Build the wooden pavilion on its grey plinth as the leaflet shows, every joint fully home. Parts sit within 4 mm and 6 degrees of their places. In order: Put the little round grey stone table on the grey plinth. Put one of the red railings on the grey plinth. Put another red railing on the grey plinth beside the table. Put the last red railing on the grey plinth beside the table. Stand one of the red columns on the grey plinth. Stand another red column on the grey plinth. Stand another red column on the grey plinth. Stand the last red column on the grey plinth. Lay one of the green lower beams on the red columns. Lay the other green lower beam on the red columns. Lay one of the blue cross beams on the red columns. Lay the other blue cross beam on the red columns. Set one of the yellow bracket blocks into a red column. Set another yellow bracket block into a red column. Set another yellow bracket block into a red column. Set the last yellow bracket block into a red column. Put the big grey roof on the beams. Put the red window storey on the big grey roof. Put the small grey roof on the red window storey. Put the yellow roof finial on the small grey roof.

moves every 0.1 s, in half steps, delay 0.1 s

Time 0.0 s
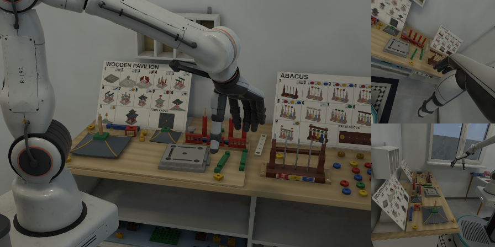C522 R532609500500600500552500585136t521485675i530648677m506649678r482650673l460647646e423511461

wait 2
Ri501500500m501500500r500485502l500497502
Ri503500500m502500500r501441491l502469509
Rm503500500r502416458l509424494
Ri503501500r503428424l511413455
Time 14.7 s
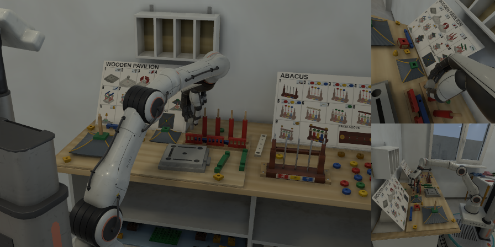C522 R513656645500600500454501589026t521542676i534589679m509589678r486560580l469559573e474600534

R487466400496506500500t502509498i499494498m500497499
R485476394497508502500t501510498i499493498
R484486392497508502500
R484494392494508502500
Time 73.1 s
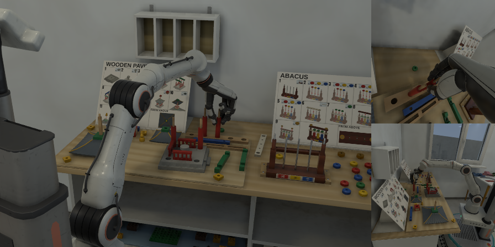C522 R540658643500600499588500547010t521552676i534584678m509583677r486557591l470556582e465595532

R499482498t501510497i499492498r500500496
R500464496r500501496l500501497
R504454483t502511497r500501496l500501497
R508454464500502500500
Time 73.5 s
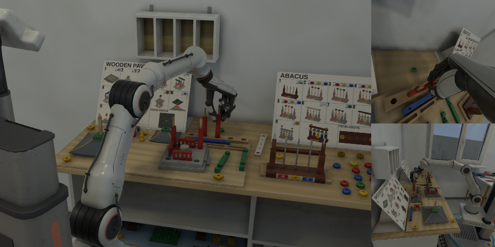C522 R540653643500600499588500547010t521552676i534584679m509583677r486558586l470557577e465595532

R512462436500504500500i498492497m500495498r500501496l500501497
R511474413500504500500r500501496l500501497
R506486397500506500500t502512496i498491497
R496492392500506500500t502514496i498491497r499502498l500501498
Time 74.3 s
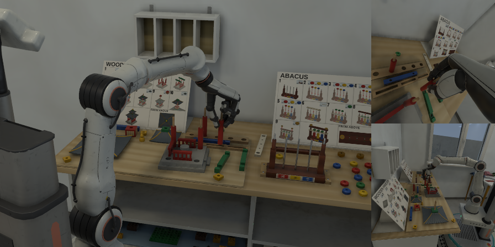C522 R538646605502600501591498541009t521553676i534584678m509583677r485560580l469560572e452583504

R435496416497508499500
R426498424498506501500
R430502442497504502500
R440506453497504502500
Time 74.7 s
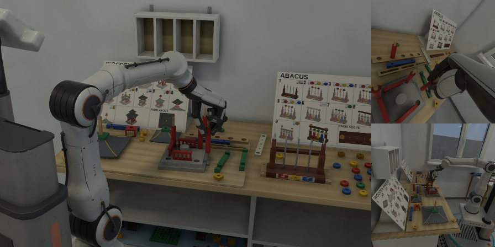C522 R523646588503600502593496536009t522552677i534583679m509582677r486561579l469560572e439581484

R459512472
R476512484
R488510496
hold
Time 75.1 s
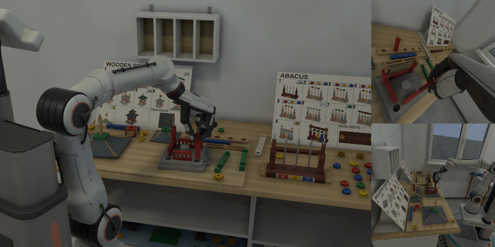C522 R516648582503600501594497535009t522552677i534583678m509582677r486561579l469560572e435583475

R500500500
hold
hold
R500504500
R498508501
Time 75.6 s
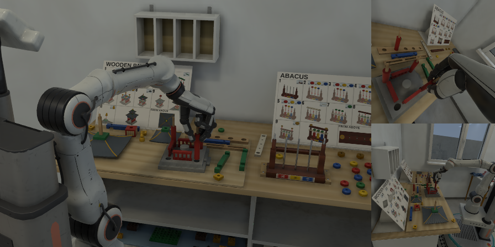C522 R515649582502600501594498535009t522552677i534583678m509582677r486561579l469560572e435583475

R498508501
R499506498
R499508498
R500508500i497489496
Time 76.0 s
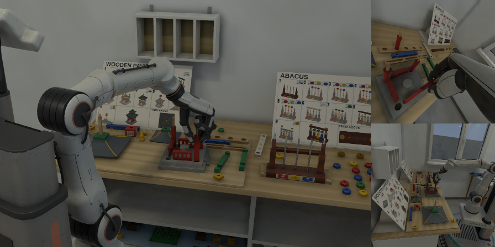C522 R515650582502600500594498535009t522552677i534583679m509582677r486561579l469560572e435583475

R500506500
hold
hold
hold
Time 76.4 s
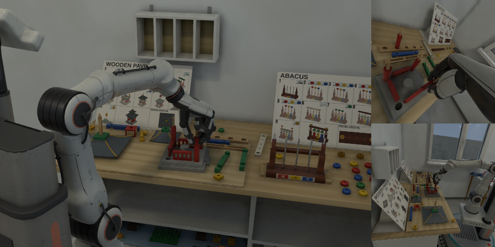C522 R515652582502600500594498535009t521552677i534583678m509582677r486561579l469560572e435583475

R502504499
R500510500
R500512500
R499508498t503511497i499492497m500497499
R501506497t501504499i500497499m500499500
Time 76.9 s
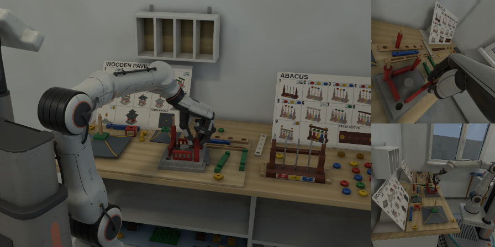C522 R515653582502600501594498535009t521552677i533583678m509582677r486561579l469560572e435582476

Rt500499500i500501500m500501500
R500502500t500499500i499501500m500501500
Rt500498500i499502500m500502500
Rt500498500i499502500m500503500
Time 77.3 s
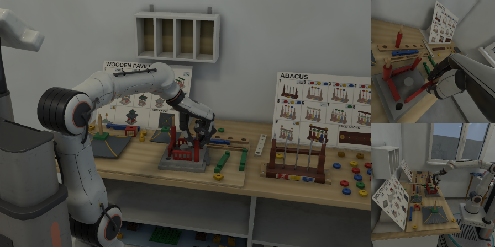C522 R515654582502600501594498535013t522550677i534585679m509583677r486561579l469560572e435582476

Rt500493500i500505500m500506500r500499502l500499502
Rt500491499i500507499m500509500
Rt500493500i500504500m500506501r500497509l501497507
Rt500497500i500502500m500502501r500498506l502496506
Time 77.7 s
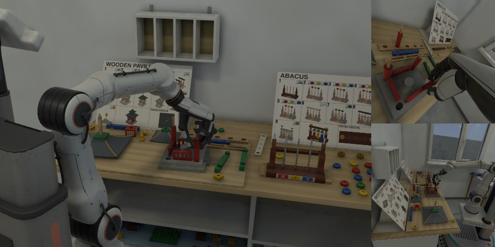C522 R515655582502600501594498535024t521544677i533590678m509589677r486560581l468559573e435582476

R502492499l501498508
R502478499m500499500r500500503l501499505
R499460498l500501504
R500442500r500500503l501500503
